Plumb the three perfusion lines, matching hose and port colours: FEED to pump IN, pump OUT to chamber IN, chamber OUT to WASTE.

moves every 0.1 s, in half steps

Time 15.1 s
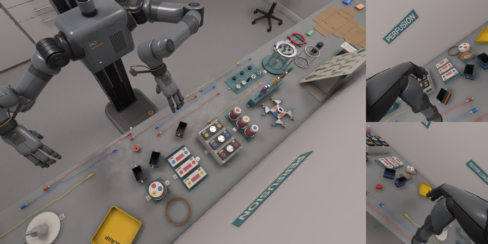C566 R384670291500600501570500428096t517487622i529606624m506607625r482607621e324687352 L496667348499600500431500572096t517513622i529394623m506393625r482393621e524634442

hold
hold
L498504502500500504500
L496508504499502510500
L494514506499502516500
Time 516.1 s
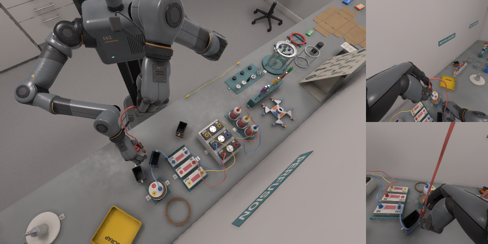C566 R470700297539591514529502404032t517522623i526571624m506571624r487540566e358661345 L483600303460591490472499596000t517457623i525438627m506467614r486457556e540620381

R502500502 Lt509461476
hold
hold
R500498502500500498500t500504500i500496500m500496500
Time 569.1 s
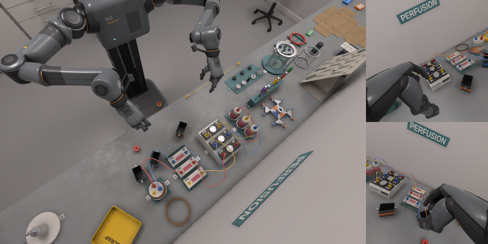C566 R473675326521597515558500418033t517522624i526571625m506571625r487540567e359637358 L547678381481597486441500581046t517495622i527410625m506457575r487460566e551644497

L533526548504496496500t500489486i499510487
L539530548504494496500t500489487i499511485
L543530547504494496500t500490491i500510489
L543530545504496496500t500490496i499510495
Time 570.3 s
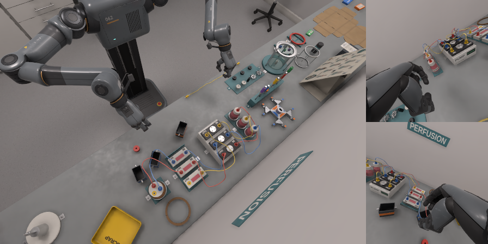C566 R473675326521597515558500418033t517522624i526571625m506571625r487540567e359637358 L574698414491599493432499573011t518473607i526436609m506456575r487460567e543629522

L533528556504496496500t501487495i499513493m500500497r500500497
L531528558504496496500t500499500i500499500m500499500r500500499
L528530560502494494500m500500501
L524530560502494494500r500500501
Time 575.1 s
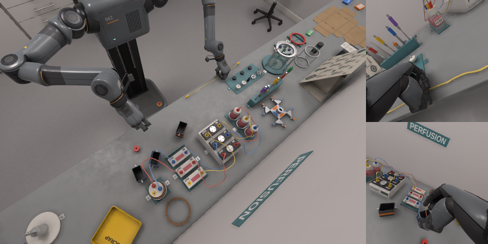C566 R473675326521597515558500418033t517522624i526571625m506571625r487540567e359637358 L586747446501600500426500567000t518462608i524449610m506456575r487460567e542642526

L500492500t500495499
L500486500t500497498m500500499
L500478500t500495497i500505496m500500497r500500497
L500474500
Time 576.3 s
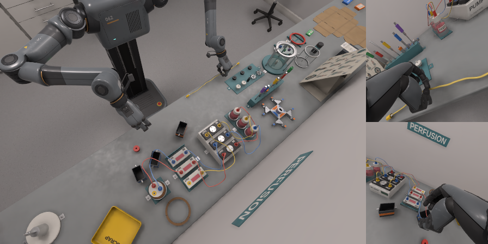C566 R473675326521597515558500418033t517522624i526571625m506571625r487540567e359637358 L586738446500600500426500567000t518462608i524449610m506456566r487459559e541634527

L498500500m500499498r500499499
hold
hold
hold
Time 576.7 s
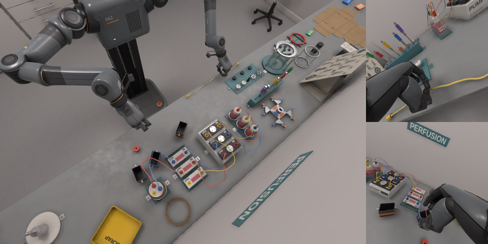C566 R473675326521597515558500418033t517522624i526571625m506571625r487540567e359637358 L586738446500600500426500567000t518462608i524449610m506455565r487458558e541634527

hold
hold
hold
hold
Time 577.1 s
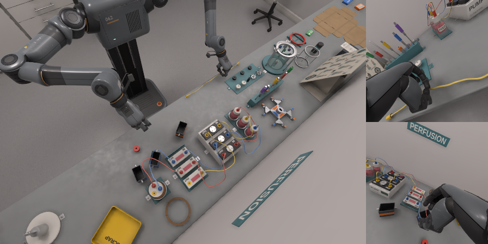C566 R473675326521597515558500418033t517522624i526571625m506571625r487540567e359637358 L586738446500600500426500567000t518462608i524449610m506455565r487458558e541634527

hold
L500500498e495514510
Le493522514
L498502502e491524517
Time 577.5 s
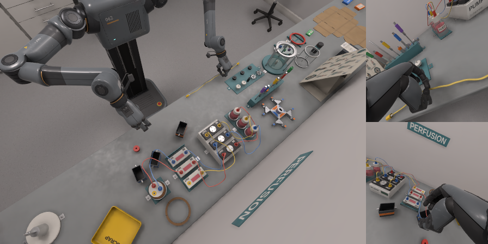C566 R473675326521597515558500418033t517522624i526571625m506571625r487540567e359637358 L586738445500600500426500567000t518462608i524449610m506455565r487458558e540636528

Le491524515
Le489528519
L500500498e485534521
Le483540523
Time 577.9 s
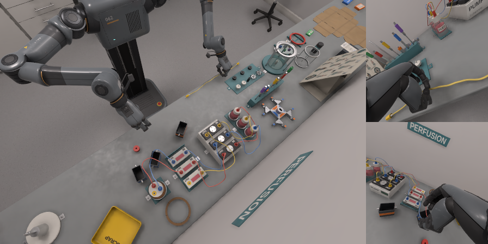C566 R473675326521597515558500418033t517522624i526571625m506571625r487540567e359637358 L586738445500600500426500567000t518462608i524449610m506455565r487458558e538642532

Le481542523
L498500500e479548521
Le475558519
L500500498500502500500e471566516
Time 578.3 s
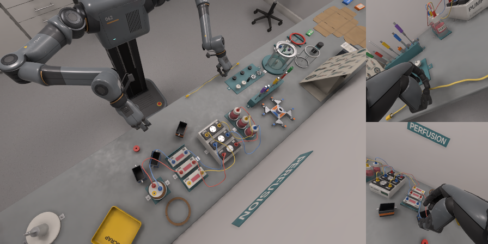C566 R473674326521597515558500418033t517522624i526571625m506571625r487540567e359636358 L586738446500600500426500567000t518462608i524449610m506455565r487458558e533653537

Le469568512
L500500498e465570508
Le462574502
L498498498e458576495
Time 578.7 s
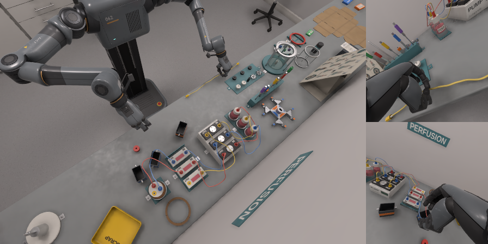C566 R473674326521597515558500418033t517522624i526571625m506571625r487540567e359637358 L586738446500600500426500567000t518462608i524449610m506455565r487458558e525669539

L498498498500500498500e457578489
Le455576481
L500498498e459566476
R498502500 L502496500e477536483
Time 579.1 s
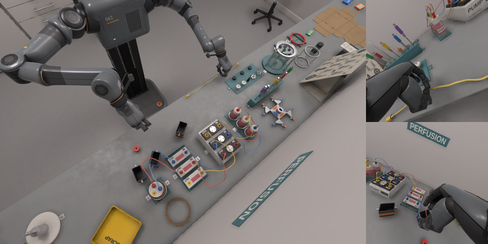C566 R473675326521597515558500418033t517522624i526571625m506571625r487540567e359637358 L586738445500600500426501567000t518462608i524449610m506455565r487458558e516685535

R496508502 L502492502e496508496
R494510504 L504482502e506494502
R492514504 L506470504
R490520503502500498500 L508458506
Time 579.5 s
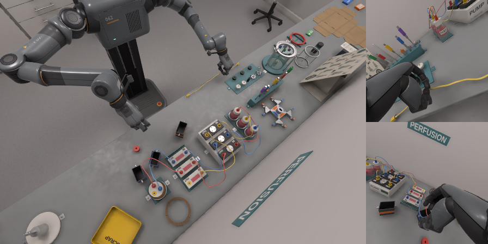C566 R471677327521597515558500418033t517522624i526571625m506571625r487540567e357637359 L587733446501600500426501567000t518462608i524449610m506455565r487458558e516685536

R486526505 L510446509
R481530509500500498500 L513432511
R479532511500500498500 L517420513
R479532513502500498500 L517412513
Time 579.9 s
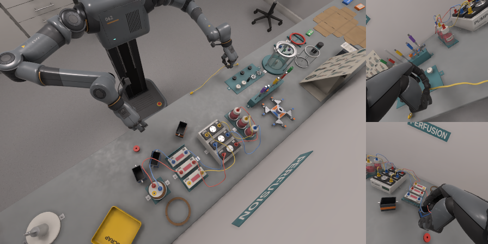C566 R467684329523596516557500418033t517522624i526571625m506571625r487540567e353638361 L590717449501600500426501567000t518462608i524449610m506455565r487458558e519679538

R477532515502500498500 L519404513
R477532517502500498500 L521402515
R479530517 L521398515502500502500
R481526517500500498500 L519398515
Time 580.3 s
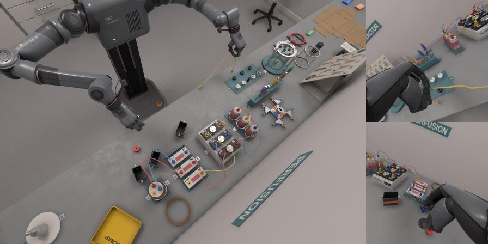C566 R463691332524596517557500418033t517522624i526571625m506571625r487540567e348638364 L594695452500600500426500567000t517461608i524449610m506455565r487458558e524672538

R481524515 L519400513
R485518511502500498500 L513402509
R490514507 L506402500
R492510508 L497408490500498500500
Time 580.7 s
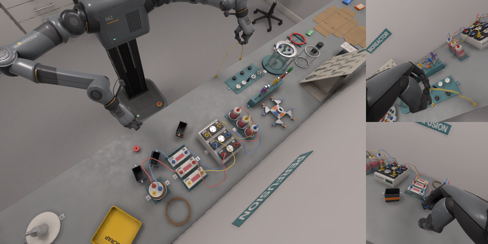C566 R460695335525595518557500418033t517522624i526571625m506571625r487540567e345637367 L597673453500600500426500567000t517461608i524449610m506455565r487458558e530664536

R494506504 L487416481
L478428469e525456487
L469442456
L461458442
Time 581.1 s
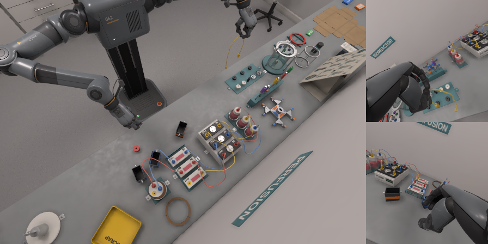C566 R459695335525595518557500418033t517522624i526571625m506571625r487540567e344637367 L591659445500600500426500567000t517461608i524449610m506455565r487458558e536655532

R500502500 L456472431
L453484423500498500500
L451490419
L451492417
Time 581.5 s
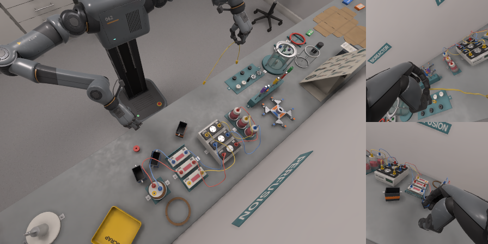C566 R459695335525595518557500418033t517522624i526571625m506571625r487540567e344637367 L580655428500600501425499566000t517461608i524449610m506455565r487458558e541643527

L451492419e514416469
L452490429498498500500e516446461
L452486435e525492447
L446480435
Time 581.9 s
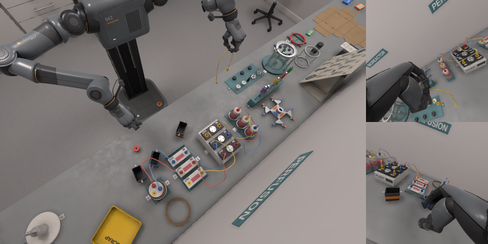C566 R459695335525595518557500418033t517522624i526571625m506571625r487540567e344637367 L569653412500600501424499565000t517461608i524449610m506455565r487458558e546632517

L438476434498500500500
R500500500 L430472434
L426468435498500500500
L426468439
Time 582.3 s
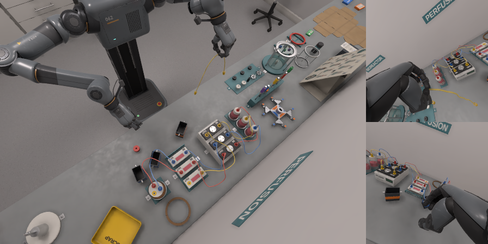C566 R459695335525595518557500418033t517522624i526571625m506571625r487540567e344637367 L553646398500600500424500565000t517461608i524449609m506455565r487458558e551637498

L427470442
Re500500502 L428470440e501474414
L430468436500498500500e495448424
L432468434e488434431
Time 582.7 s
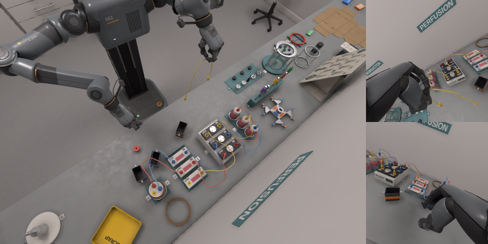C566 R459695335525595518557500418033t517522624i526571625m506571625r487540567e344637367 L537640384500600501424500564000t517461608i524449609m506455565r487458558e552632479

L434470434e482442431
L442470438498500500500e478448437
L451474443e475456442
L461478454e477460457
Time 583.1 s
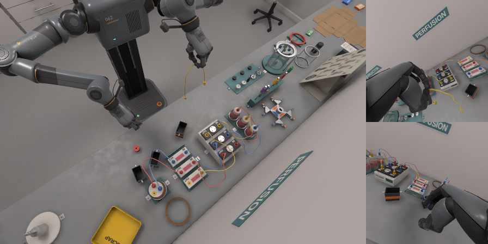C566 R459695335525595518557500418033t517522624i526571625m506571625r487540567e344637367 L525634371500600501423500564000t517461608i524449609m506455565r487458558e547620464

L468484464e478470463
L477488475
L485492485
L492496492498498500500
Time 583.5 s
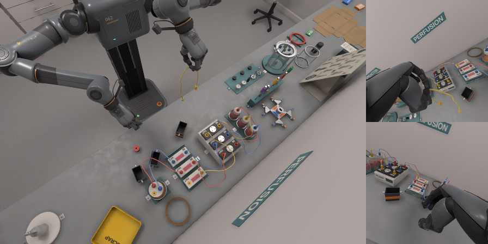C566 R459695335525595518557500418033t517522624i526571625m506571625r487540567e344637367 L520631366500600500423500564000t517461608i524449609m506455565r487458558e543616458

hold
hold
hold
hold
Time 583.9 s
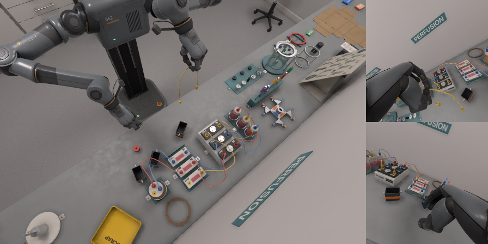C566 R459695335525595518557500418033t517522624i526571625m506571625r487540567e344637367 L520632365500600500423500564000t517461608i524449609m506455565r487458558e543616457

hold
hold
hold
hold
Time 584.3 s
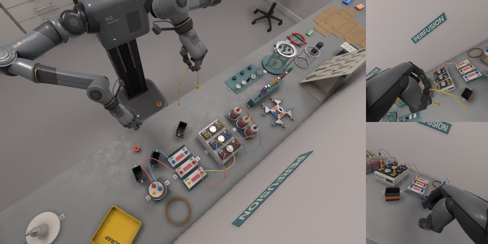C566 R459695335525595518557500418033t517522624i526571625m506571625r487540567e344637367 L520632365500600500423500564000t517461608i524449609m506455565r487458558e543616457

B502500499
B510500494
B523500485
B536499475
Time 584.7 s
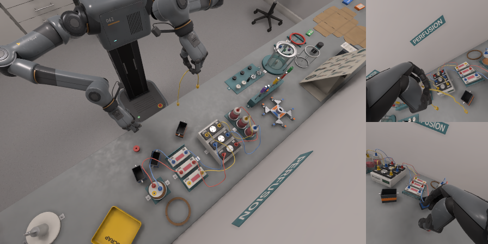C566 R459694330526595516555499416033t517522624i526571625m506571625r487540567e345637365 L520631359500600499425501566000t517461608i524449609m506455565r487458558e545616451

R503506490 B547499467
B553498464
L498502494502500500500 B556498464
B554498465
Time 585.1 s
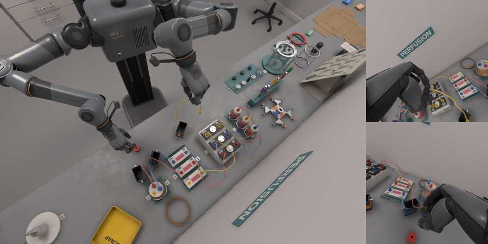C566 R455695305527595514545500411033t517522624i526571625m506571625r487540567e346637355 L520632326500600500433500574000t517461608i524449609m506455565r487458558e554616419

B548499470
B539499475
L500496506 B528499483
R500496506 L500496508 B514500491
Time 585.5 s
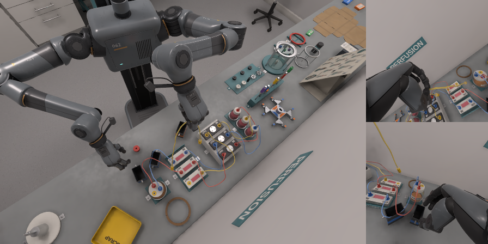C566 R452696289528595513539501408033t517522624i526571625m506571625r487540567e346637346 L518632306500600501438499578000t517461608i524449609m506455565r487458558e558616393

R500496508
hold
hold
hold
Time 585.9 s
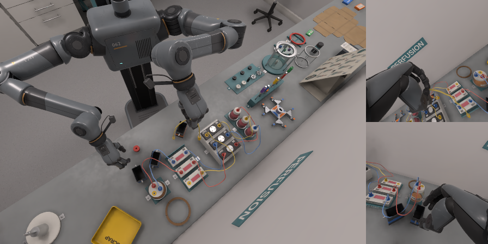C566 R452695291528595512539500408033t517522624i526571625m506571625r487540567e346637346 L518631308500600500438500578000t517461608i524449609m506455565r487458558e559616392

hold
hold
L500498502
hold
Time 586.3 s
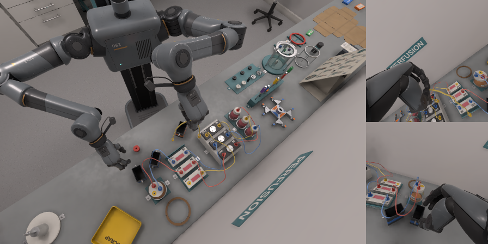C566 R452695290528595512539500408033t517522624i526571625m506571625r487540567e346637345 L518632307500600500438500578000t517461608i524449609m506455565r487458558e559616392

hold
hold
hold
hold
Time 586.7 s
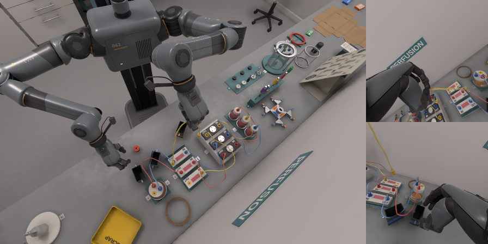C566 R452695290528595512539500408033t517522624i526571625m506571625r487540567e346637346 L518632307500600500438500578000t517461608i524449609m506455565r487458558e559616392

R508502504
R519504509
R537508516
R555512523
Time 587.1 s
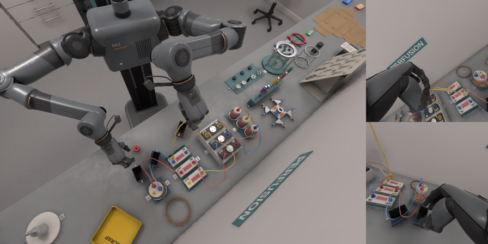C566 R458697293528595512539500408033t517522624i526571625m506571625r487540567e348641343 L518631308500600500438500578000t517461608i524449609m506455565r487458558e559616392

R568516528
R576518533
R570518532
R559514526
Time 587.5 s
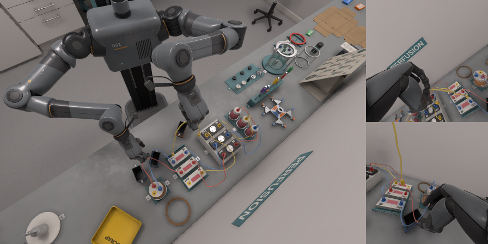C566 R473700300528595512539500408033t517522624i526571625m506571625r487540567e359653335 L518632307500600500438500578000t517461608i524449609m506455565r487458558e559616392

R541508518e533520482
R525504512
R512502505
hold
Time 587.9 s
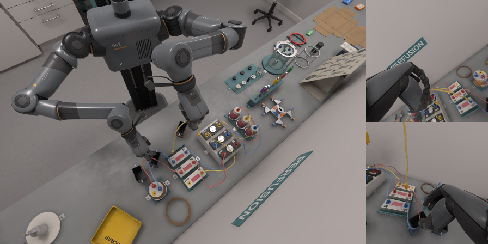C566 R478701302528595512539500408033t517522624i526571625m506571625r487540567e364656332 L518632307500600500438500578000t517461608i524449609m506455565r487458558e559616392

R500500502
hold
hold
hold
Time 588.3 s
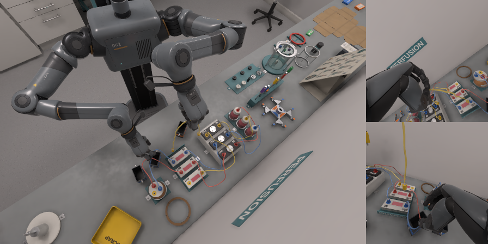C566 R478701302528595512539500408033t517522624i526571625m506571625r487540567e364656332 L518632307500600500438500578000t517461608i524449609m506455565r487458558e559616392

hold
hold
hold
hold
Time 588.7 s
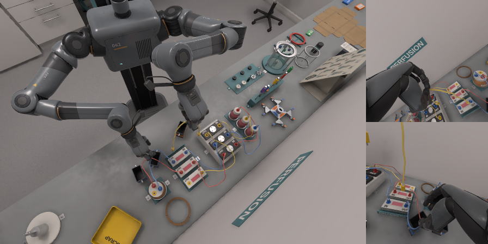C566 R478701302528595512539500408033t517522624i526571625m506571625r487540567e364656332 L518632307500600500438500578000t517461608i524449609m506455565r487458558e559616392

hold
hold
hold
hold
